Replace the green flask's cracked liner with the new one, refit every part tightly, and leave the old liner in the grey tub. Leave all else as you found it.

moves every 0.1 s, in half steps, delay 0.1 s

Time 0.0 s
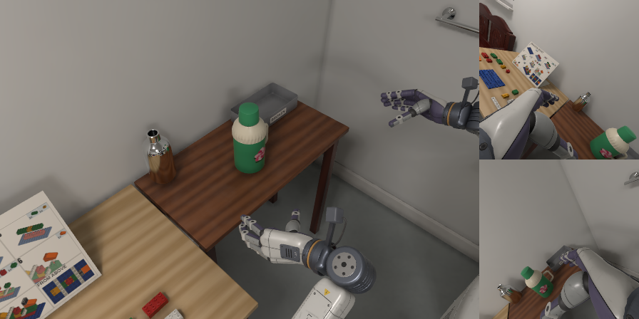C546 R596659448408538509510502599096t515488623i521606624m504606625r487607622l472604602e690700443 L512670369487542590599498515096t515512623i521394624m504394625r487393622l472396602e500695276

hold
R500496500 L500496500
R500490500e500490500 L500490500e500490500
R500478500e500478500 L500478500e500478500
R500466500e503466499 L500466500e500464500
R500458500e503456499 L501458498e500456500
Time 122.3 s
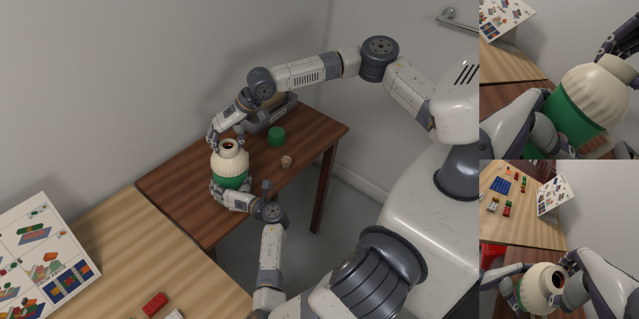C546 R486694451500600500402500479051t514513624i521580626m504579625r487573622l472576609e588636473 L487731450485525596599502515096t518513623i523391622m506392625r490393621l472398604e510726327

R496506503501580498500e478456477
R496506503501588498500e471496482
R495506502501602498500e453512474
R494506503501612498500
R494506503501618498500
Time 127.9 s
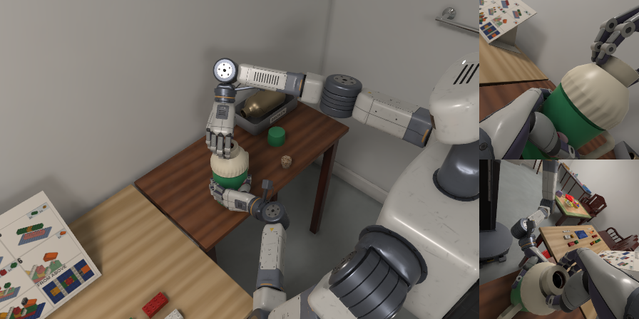C546 R486694451500600500482500402057t515511625i521583626m504583626r487575622l473575609e563652454 L487731450485525596599502515096t518513623i523391622m506392625r490392621l472398604e511726327

Rt501516498i500490499m500495499
R497500501500502500500t501519497i500489499m500494499
R497500501500524500500t501520497i500487499m500492499r500499500l500499500e534502534
R497500501500552500500t501520497m500491499r500497500l500497500
R501502503500572500500i499487498
R499502502500586500500t502520497m500492499
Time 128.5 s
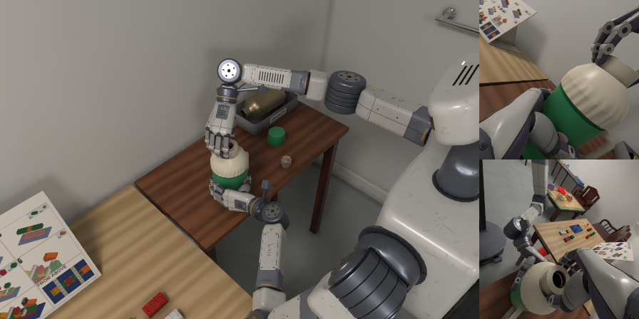C546 R486694451501600500465501406053t514513624i522581626m504581625r487576622l473578609e569653460 L486731450485525596599502515096t518513623i523391622m506392625r490392621l472398604e511726327

R499502502500596500500e582492558
R499502502499596502500
R499500502499592502500e552458530
R499500502500588500500
R497500501500586500500
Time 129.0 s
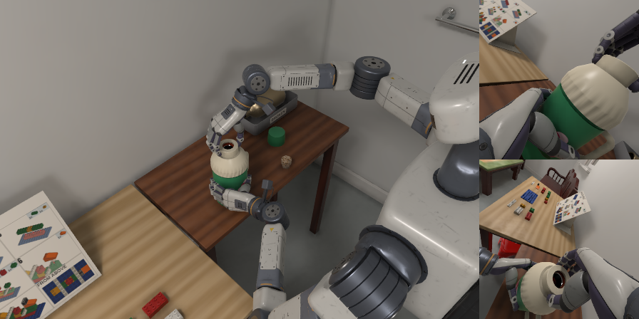C546 R486695451500600500409500460053t514513624i522581625m504581625r487574622l473577609e587650474 L487731450485525596599502515096t518513623i523391622m506392625r490392621l472398604e511726327

R497502501500588500500e498488499
R499502502498594499500e480514491
R498502504498602499500t504520497i498487499
R498502504500606500500
R497502501503608499500
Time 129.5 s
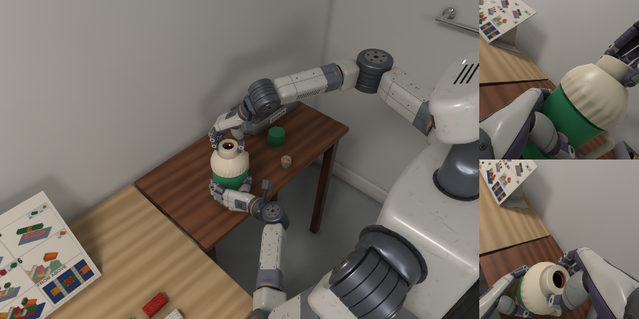C546 R486695451501600499407501538053t514513624i522581625m504581625r487574622l473576609e586646473 L487731450485525596599502515096t518513623i523391622m506392625r490392621l472398604e511726327

R497502501501606498500e426486448
R497502501500606500500e423484440
R499502502500606500500e424488434
R499502502501606498500
R496502503499606497500
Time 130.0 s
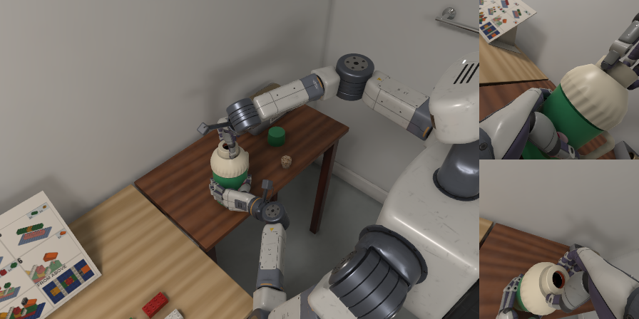C546 R486695451500600500476500597053t516513624i521581625m504580625r487574622l473576609e569642460 L487731450485525596599502515096t518513623i523391622m506392625r490392621l472398604e511726327

R497502501499594497500e436514422
R500502500500558500500
R500500500500522500500
hold
Rt501521497m501493499
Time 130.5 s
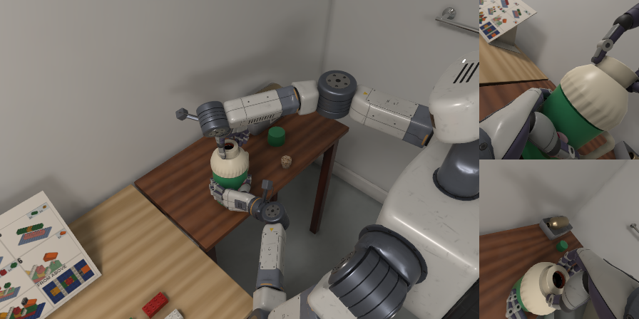C546 R486695451500600500538500592053t515513624i521581626m503580625r487574622l473576609e557645446 L487731450485525596599502515096t518513623i523391622m506392625r490392621l472398604e511725327

hold
hold
R499500502
hold
R499498502
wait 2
Rt500515498i499491499m501495499
R499498502500498500500t500504500i500497500m500498500
R499500502500488500500t500499500i500501500m500501500r500501500l500501500
R499500502500472500500t500497500i500504500m500504500r500504500l500504500
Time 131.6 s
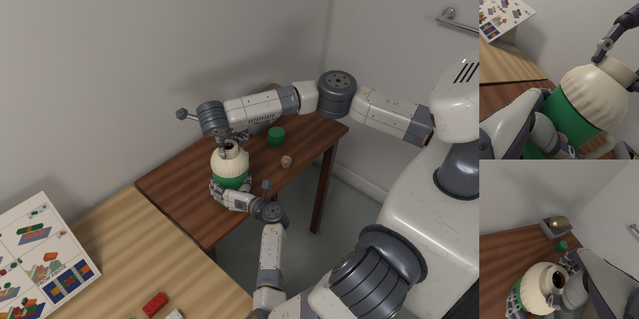C546 R486695451500600500537500593054t516511625i521581626m504581626r487574622l473577609e557645446 L487731450485525596599502515096t518513623i523391622m506392625r490392621l472398604e511725327

R499500502500438500500t500495500i500505500m500506500r500507500l500507500
R499500502500406500500t499492500i500508500m500507500r500514500l500513499e564478571
R501502503497390501500t499495500i500504500r500512500
R500502500497388501500
R497500501497386501500e581502569
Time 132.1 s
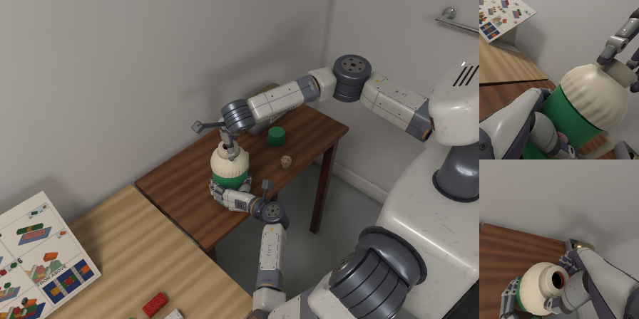C546 R486695452501600500469501595070t515504625i521589626m504589626r487588622l472590608e568642459 L487731450485525596599502515096t518513623i523391622m506392625r490392621l472398604e510727327

R500502500500386500500t500501500
R499502502499388502500e574514549
R500504500497390501500e562510536
R496500503497400501500
R496498503499408502500
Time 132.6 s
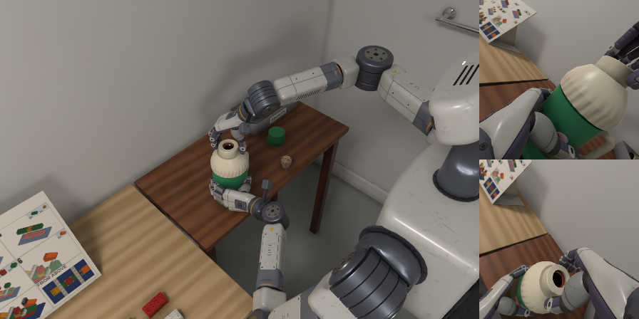C546 R486695451501600500406501535069t515505625i521589626m504589626r487589622l473591608e586643473 L487731450485525596599502515096t518513623i523391622m506392625r490392621l472398604e511726327

R496502503497412501500
R496502503497412501500
R497502501497412501500e473530487
R497502501499408502500
R498500504502402501500e437514461
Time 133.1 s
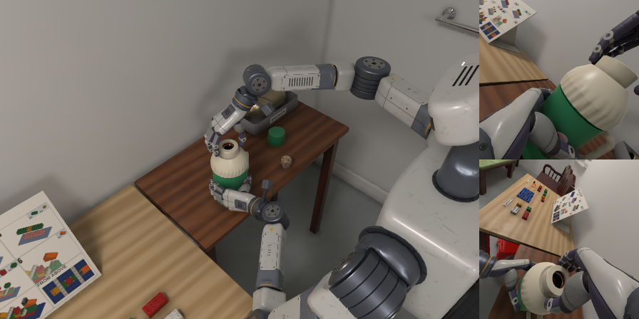C546 R486695451501600499413500450069t515505625i521589626m504589626r487589622l473591608e587651473 L487731450485525596599502515096t518513623i523391622m506392625r490392621l472398604e510727327

R497504501500402500500
R497502501499412502500
R497504501500422500500
R499500502500440500500
R498500499500468500500
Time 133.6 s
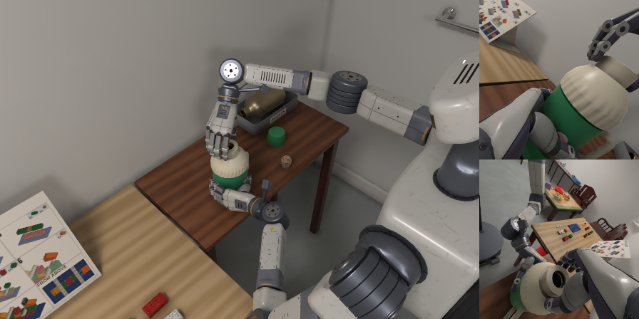C546 R486695452500600499468499405069t515505625i521589626m504589626r487589622l473591608e568653460 L487731450485525596599502515096t518513623i523391622m506392625r490392621l472398604e511726327

hold
hold
R498502504503500499500 Lt496458501r500514503
hold
Rt500504500i500496500m500495500r500495500l500493501
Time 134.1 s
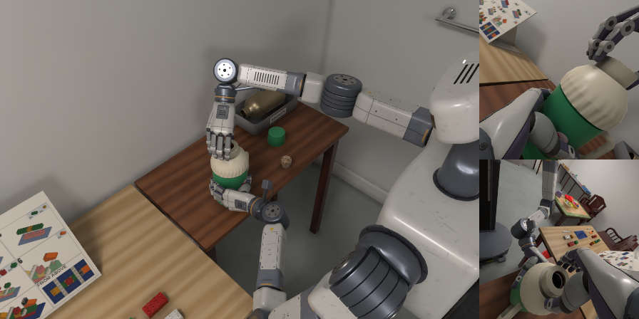C546 R486695451500600500482500402069t515505625i521589626m504589626r487589622l473591608e563652454 L487731450485525596599502515096t518513623i523391622m506392625r490393621l472398604e511726327

Rl500492501
Rt500504500i500496500m500495500r500495500
Rt500504500i500496500m500495500r500495500l500495500
Ri500496500m500494500r500495500l500496500
Rt500504500i500496500m500494500r500495500l500496500
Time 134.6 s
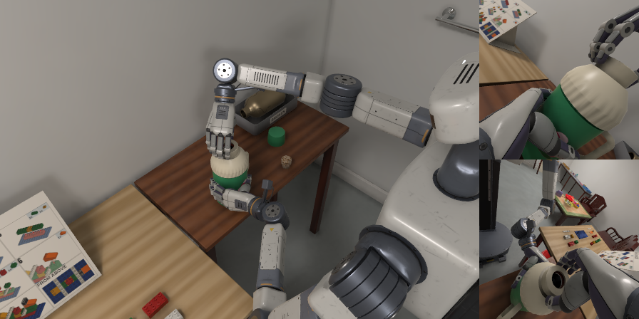C546 R486695451500600500482500402059t515509625i521584626m504583626r487583622l473582609e563652454 L487731450485525596599502515096t518513623i523391622m506392625r490393621l472398604e511726327

Rt500504500i500501500m500499500r500495500l500496500
Ri500498500m500498499r500496500l500499500
Rt500512499i500494500m500496499
Rt501519498i500489499m500493499
R499502502500506500500t501519497m501493498
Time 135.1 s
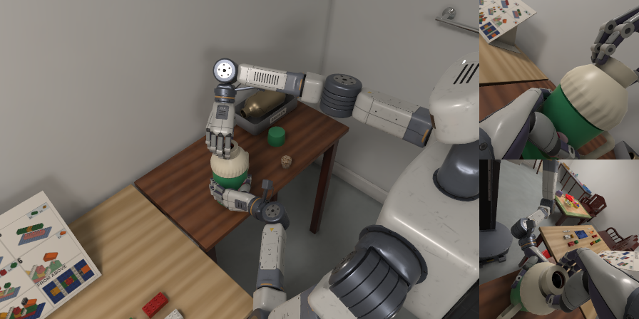C546 R486695451500600500482500402054t515512625i521582626m504580626r487576622l473578609e563652454 L487731450485525596599502515096t518513623i523391622m506392625r490393621l472398604e511726327

R499502502500530500500t501521497i499488498m501491498r500497500l500498500
R499502502500558500500i499488498l500497500e572512569
R501500503500578500500t502521497
R501502503500594500500t503521497
R499502502500600500500e583486556
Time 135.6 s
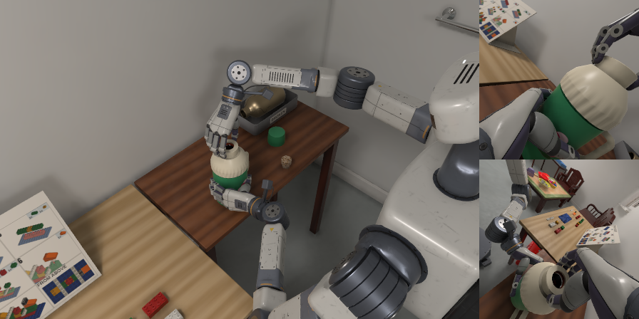C546 R486695451501600501442501418052t514513624i521581625m504580625r487573622l472575609e574653465 L487731450485525596599502515096t518513623i523391622m506392625r490393621l472398604e511726327

R499500502499596502500
R499500502499590502500e547456526
R499502502499586502500
R497502501500584500500
R497502501501588498500e493492496
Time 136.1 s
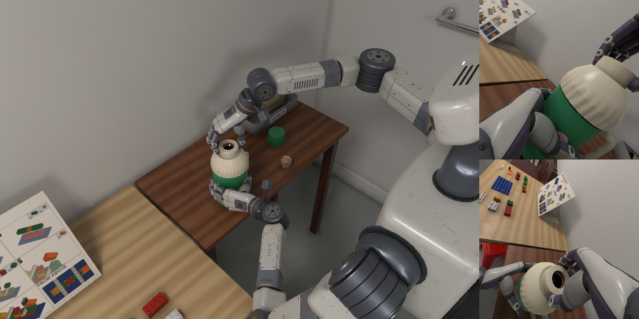C546 R486695451500600500401500486052t514513625i521581625m504580625r487573622l472575609e589646475 L487731450485525596599502515096t518513623i523391622m506392625r490393621l472398604e511726327

R497502501501596498500e474512488
R499502502500604500500
R497502501500608500500t504521497
R497502501500608500500e434480455
R497502501501606498500
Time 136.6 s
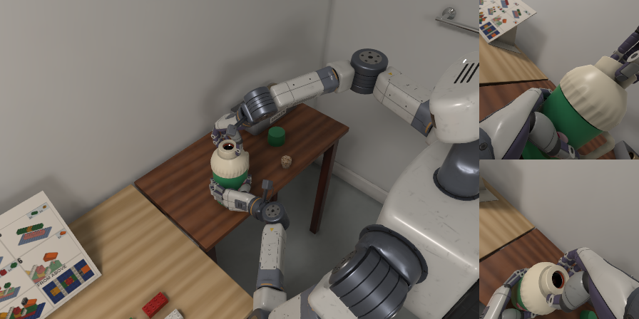C546 R486695451500600499425501566052t515513625i521581625m504580625r487573622l472575609e582644471 L487731450485525596599502515096t518513623i523391622m506392625r490393621l472398604e511726327

R497502501502606496500e421488436
R497502501502606496500e420494429
R497502501501606498500
R499502502501606498500
R499502502501588498500
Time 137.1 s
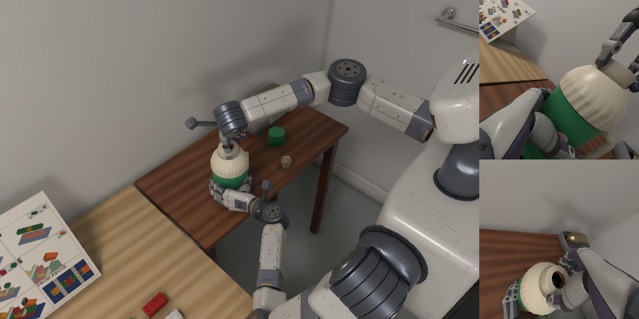C546 R486695451499600499508501600052t515513625i521581625m504580625r487573622l472575609e564642455 L487731450485525596599502515096t518513623i523391622m506392625r490393621l472398604e511726327

R500500500501550498500
hold
hold
hold
R497500501t503517498i499491499m500493499
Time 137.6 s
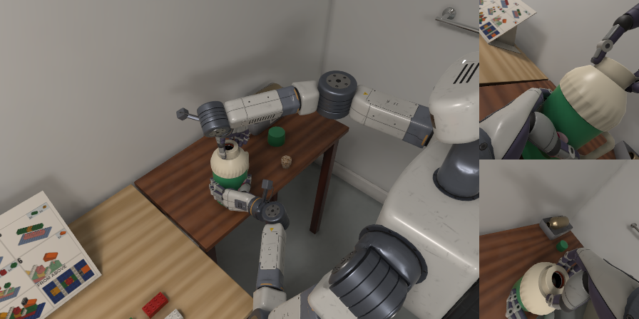C546 R486695451500600500538500592052t516513625i521581625m504580625r487573622l472575609e557645446 L487731450485525596599502515096t518513623i523391622m506392625r490393621l472398604e511726327

R497500501501498498500t501506500i500496500m500497500e497494496
R499500502500488500500t500499500i500501500m500501500r500501500l500501500e507488508
R499502502500472500500t500497500i500503500m500503500r500503500l500503500
R499502502498438499500t500495500i500505500m500505500r500506500l500506500
R498500504498408499500t499492500i500508500m500509500r500515500l500514500
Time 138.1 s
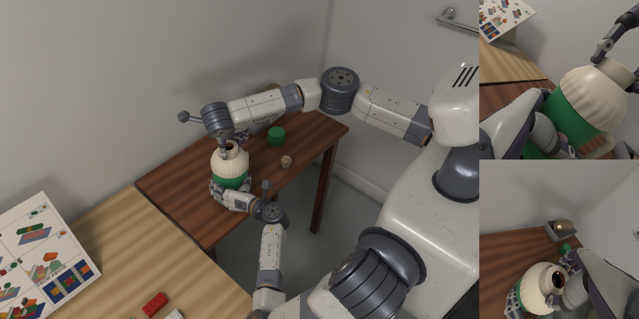C546 R486695451500600500529500596056t516511625i521583625m504581626r487574622l472576609e559644448 L487731450485525596599502515096t518513623i523391622m506392625r490392621l472398604e510727327

R499502502500390500500t499494500i500505500m500506500e575484579
R500502500499386502500t499497500i500502500
R500502500499386502500l500502499e585494569
R500504500498386499500t500501500
R499500502498388499500
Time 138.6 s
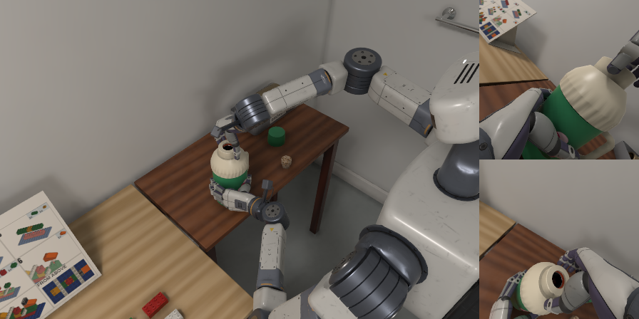C546 R486695451501600500434500575070t515504625i521589625m504589626r487589622l473588609e576641466 L487731450485525596599502515096t518513623i523391622m506392625r490393621l472398604e511726327

R497500501497392501500e560514537
R498502504498400504500
R496500503498408504500
R496502503497412501500
R496502503498414499500
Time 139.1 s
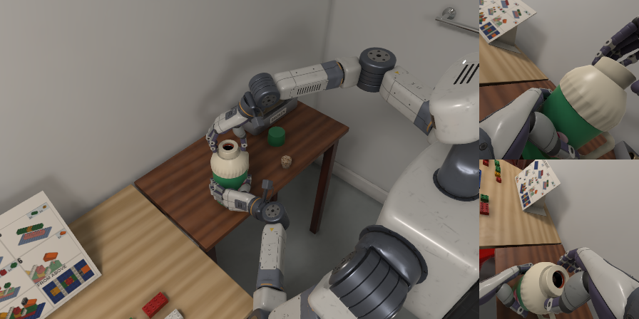C546 R486695451500600500400500494069t515504625i521589625m504589626r487589622l473588610e589646475 L487731450485525596599502515096t518513623i523391622m506392625r490393621l472398604e511726327

R497502501500412500500e473530487
R499502502499406502500
R498500504499400502500e432518461
R497502501500402500500
R496502500500410500500
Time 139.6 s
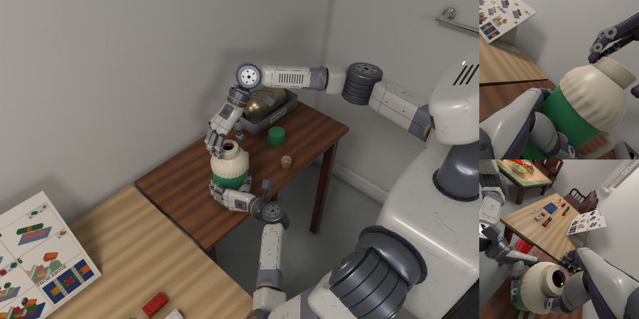C546 R486695452501600500429500429069t515504625i521589625m504589626r487589622l473588610e581654470 L487731450485525595599502515096t518513623i523391622m506392625r490393621l472398604e511726327

R498504499500418500500
R499502502500440500500
R499502502500472500500
hold
hold
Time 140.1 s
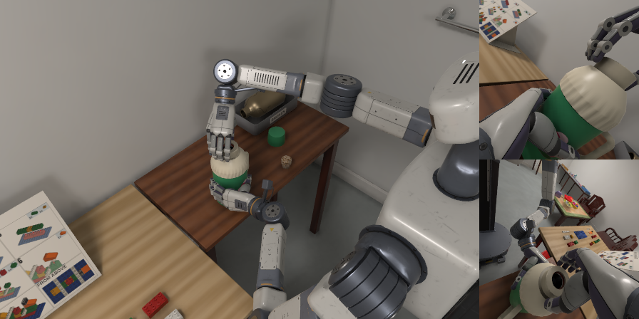C546 R486695451500600499482499402069t515504625i521589625m504589626r487589622l473588610e563652454 L487731450485525596599502515096t518513623i523391622m506392625r490393621l472398604e511726327

R498500504503500499500
Rt500503500i500495500m500495500r500496500l500498500
Rl500498500
Ri500495500m500495500r500496500l499499499
Rt500503500i500495500m500495500r500495500l499502499
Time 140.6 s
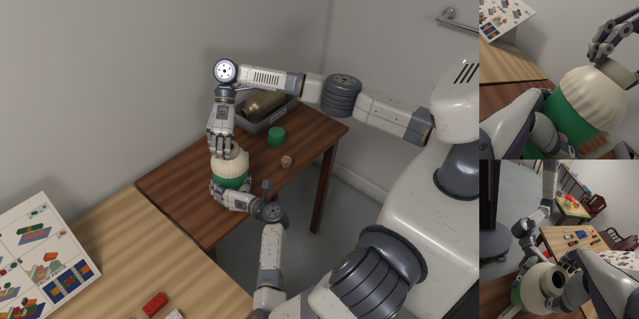C546 R486695451500600500482500402063t515507625i521585625m504585626r487586622l474583611e563652454 L487731450485525596599502515096t518513623i523391622m506392625r490393621l472398604e511726327

Ri500495500m500495500r500495500l499503498
Rt500503500i500499500m500494500r500495500l499504498
R499502502t500503500i500501500m500500499r500495500l499508498
Rt500504500i500501500r500495500
Rt500499500m500499500l499507498
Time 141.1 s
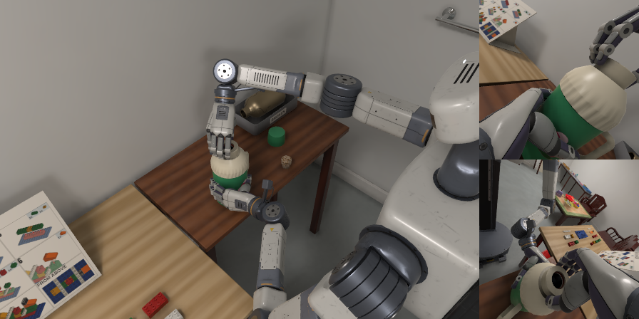C546 R486695451500600500482500402057t515510625i521583625m504582626r487578622l473586610e563652454 L487731450485525596599502515096t518513623i523391622m506392625r490393621l472398604e511726327

Rt501514498i500491499m500493499l500502499
Rt502529494i499483498m500489498
Rt503539490i499478497m501487497l500499500
R497502501500508500500m501487497
R497502501500534500500t503539489i499476496m501483497r500497500
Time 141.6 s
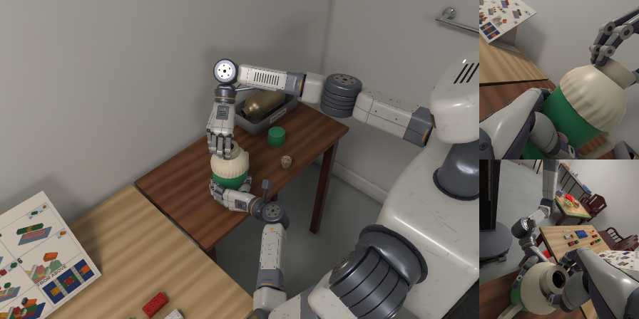C546 R486695451500600500482500402052t515514624i521581625m504581625r487576622l473586610e563652454 L487731450485525596599502515096t518513623i523391622m506392625r490393621l472398604e511726327

R499502502500560500500e575510571
R499502502500578500500
R499502502500592500500
R497502501500598500500e580476555
R499502502500594500500
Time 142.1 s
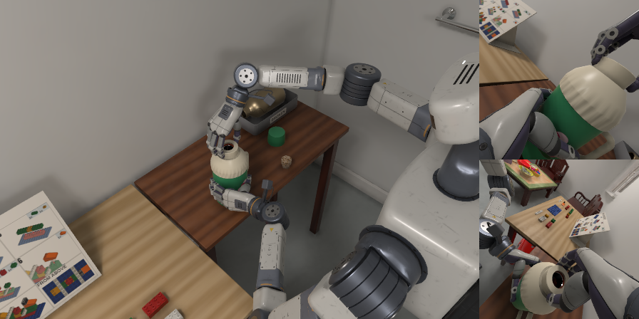C546 R486695451501600500428501431052t515514624i522581625m504580626r488573622l473585610e579653469 L487731450485525596599502515096t518513623i523391622m506392625r490393621l472398604e511726327

R499502502500588500500e540446522
R497502501500584500500
R497502501498584499500
R499504502498586499500e492474493
R497504501500592500500e478514490
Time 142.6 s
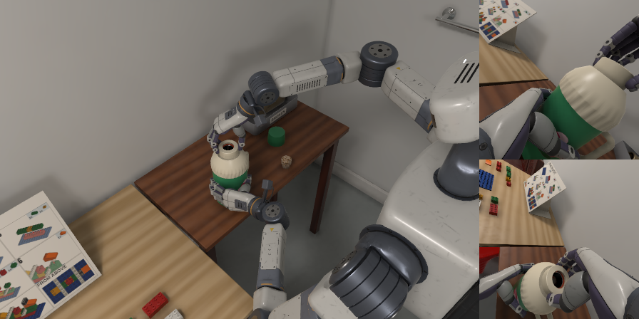C546 R486695451500600500400500501052t515514624i522581625m504581626r488573622l473585610e589641474 L487731450485525596599502515096t518513623i523391622m506392625r490393621l472398604e511726327

R497502501501600498500
R498502504499608497500
R496502503501606498500
R497502501500586500500
R499502502500558500500
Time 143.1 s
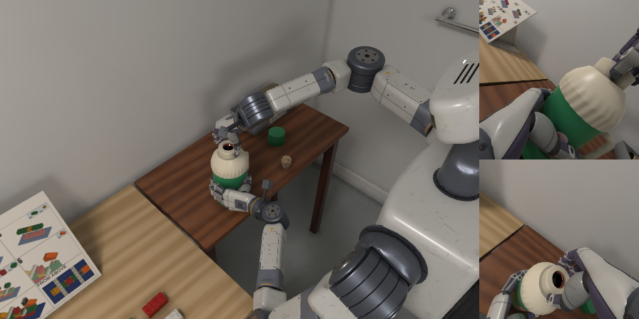C546 R486695451500600500437500578051t515514624i522581625m504580626r488573622l473585610e579641468 L487731450485525596599502515096t518513623i523391622m506392625r490393621l472398604e511726327

R500502504498542499500
R498502504499540497500t507539489m500484496
R499502502499540497500e470494472
R501502503500540500500
R501502503500540500500t511539488
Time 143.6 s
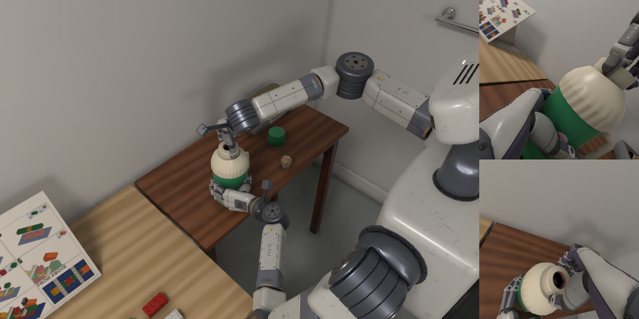C546 R486696451500600500470500595051t511514624i523580626m504581626r487573622l473585610e570641461 L487731450485525596599502514096t518513623i523391622m506392625r490393621l472398604e511726327

R501502503498542499500
R501502503499534497500
R501502503499524497500t514539488m500483495
R502502501498518499500t516539488
R502502501498516499500
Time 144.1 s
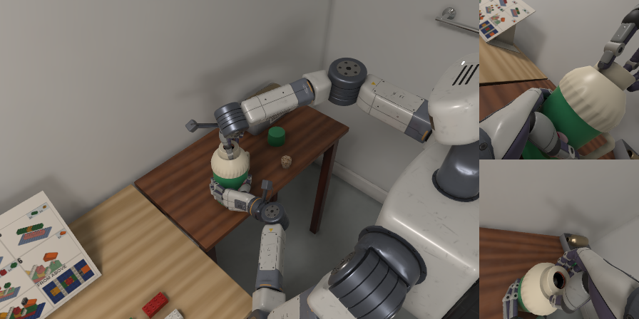C546 R486696451500600501495499600051t509514624i524580626m504581626r487573622l473586610e565642456 L487731450486525596599502514096t518513623i523391622m506392625r490393621l472398604e510726326

R501502503498516499500t517539488i496477495
R499502502498516499500
R499502502498518499500
R500502500498518499500t518540488
R499502502500496500500 L499502502500500500500
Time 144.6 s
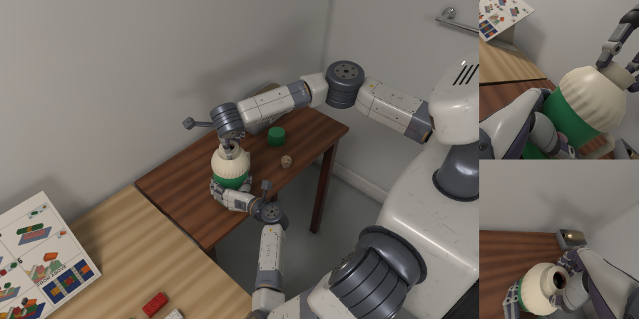C546 R486696451500600500506500600051t509514624i524580625m504581626r487573622l473586610e563643453 L487731450487525596599502513096t518513623i524391622m506392625r490393621l472398604e510726326

Rt520540488r500494499
L499502502
Ri496477495m501484496r500498499
Rt517541487r500503500
Rt510522497i498488499m500492499r500501500l500501500
Rt500499500i501500500m500499500r500499500l500499500
Rt500498500i500502500m500502500r500501500l500502499
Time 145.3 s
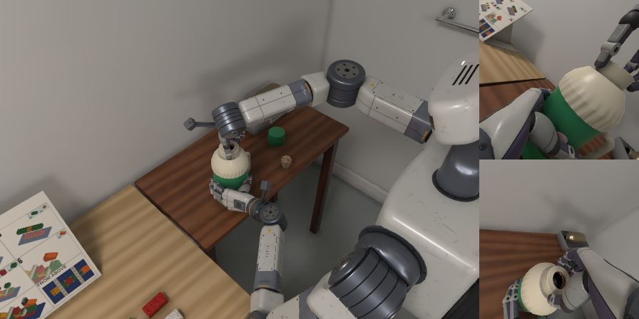C546 R486696451500600500501500600051t512513624i523580626m503580626r487573622l473586610e564643454 L487731450489525596599502511096t517513623i522391622m505392625r489393621l472398604e509726326

Rt501496500i500504500m500504500r500503500l500504499
R498500499t502490500i499510500m500510500r500510501l500511496
Rt503489500i499512500m500510500r500516500
Rt502495500i498505500m501504500l500504498
R500500500t501500500i498499500l499500500
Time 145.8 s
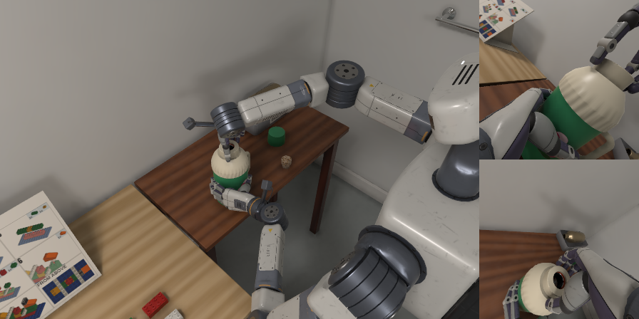C546 R486696452500600500503500600072t514503624i523590626m503590626r487582622l473593608e563643454 L487731450487525596599503512096t518513623i522391622m505392625r489393621l472398604e510726326

Rt501503500l499498501
hold
R500488500m500499499
R500466500
R513452509500492500500
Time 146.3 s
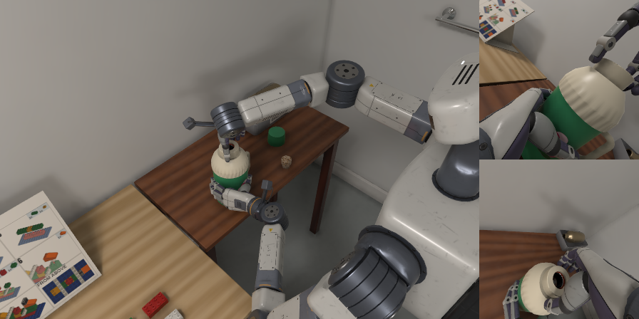C546 R486695451500600500503500600070t515504624i521589626m504589626r487589622l472591608e563642454 L487731450487525596599503513096t518513623i522391622m505392625r489393621l472398604e510726326

R536456522500482500500
R560472537500472500500e576474566
R573492546500464500500e591486575
R576510548498462499500e603498574
R574528545498462499500e602512564
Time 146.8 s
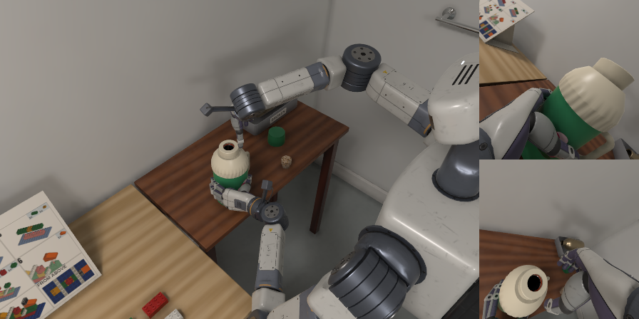C546 R496686458500600501485499599070t515504624i521589626m504589625r487589622l472591608e577637466 L487731450487525596599503513096t518513623i522391622m505392625r489393621l472398604e510726326

R574544545498462499500e607522558
R569554544500460500500e606528548
R567566543500460500500e608530540
R565576540500462500500
R563582539498464499500
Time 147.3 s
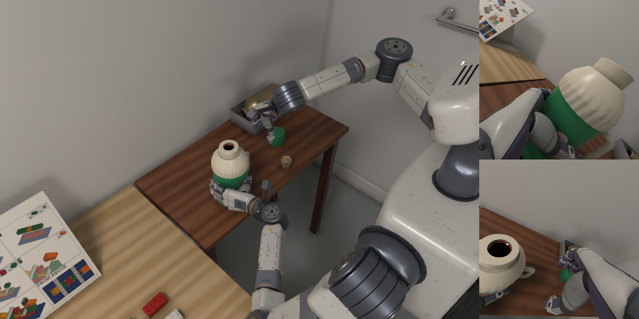C546 R513696469500600500455500589070t515504624i521589626m504589625r487589622l472591608e603642480 L487731450487525596599503513096t518513623i522391622m505392625r489393621l472398604e510726326

R561586538498464499500
R560586537500464500500
R556582535500466500500e580528503
R547570530499472502500
R536554522499478502500
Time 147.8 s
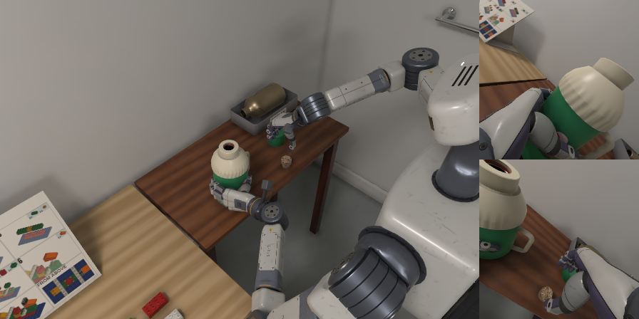C546 R530719479501600500426500567070t515504624i521589626m504589625r487589622l472591608e627652484 L487731450487525596599503513096t518513623i522391622m505392625r489393621l472398604e510726326

R524534515500486500500
R510514507
hold
hold
hold
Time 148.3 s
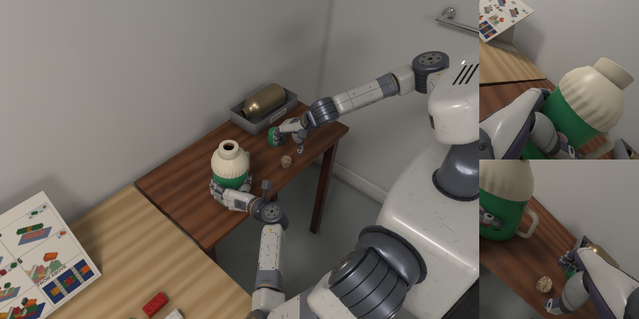C546 R536727483500600500419500559070t515504624i521589626m504589625r487589622l472591608e634655484 L487731450487525596599503513096t518513623i522391622m505392625r489393621l472398604e510726326

R497520501t500505500i500497499m500496500r500496500l500495501
R496540503500498500500
R497550505i500496500l500497500
R497546505500498500500t500509500i500495500m500497500
R498540504t500501500i500498500m500500501
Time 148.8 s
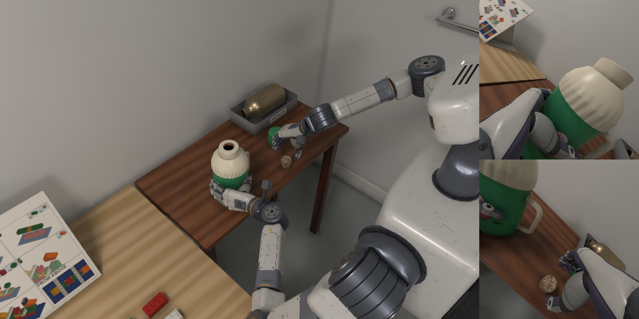C546 R535733483500600500419500558062t515508624i521586625m504585625r487586622l472586609e633658483 L487731450487525596599503513096t518513623i522391622m505392625r489393621l472398604e510726326

R500534500
R500528500e496506500
R498524499m500500499
R497514501
hold
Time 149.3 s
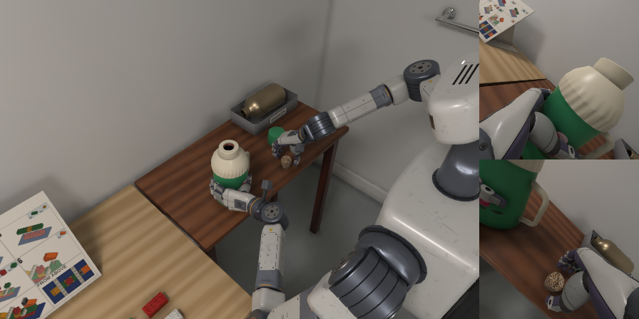C546 R535742483500600500418500558059t515510624i521584625m504585625r487586622l472587609e631661483 L487731450487525596599503513096t518513623i522391622m505392625r489393621l472398604e510726326

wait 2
Rt500505500i500494500m500495500r500495500l500494500
hold
Rt500505500i500495500m500495500r500495500l500495500
Rt500504500i500495500m500495500r500495500l500494500
Rt500504500i500495500m500495500r500495500l500494500
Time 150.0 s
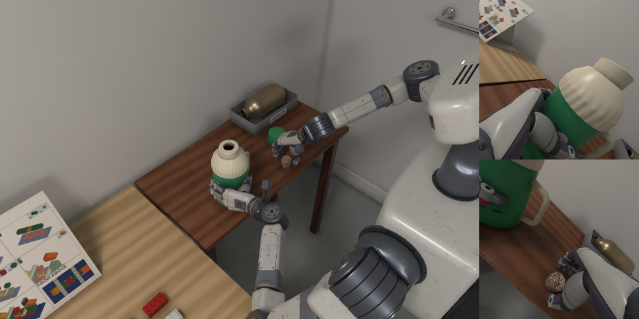C546 R535742483500600500418500558050t515514624i521578625m504580625r487581622l472581609e631662483 L487731450487525596599503513096t518513623i522391622m505392625r489393621l472398604e510726326

Rt500504500m500496500r500495500l500495500
Rt500504500i500496500m500496500r500495500l500494500
Rt500504500i500496500m500496500r500495500l500495500
Rt500504500i500496500m500496500r500495500l500495500
Rt500504500i500496500m500496500r500495500l501495500
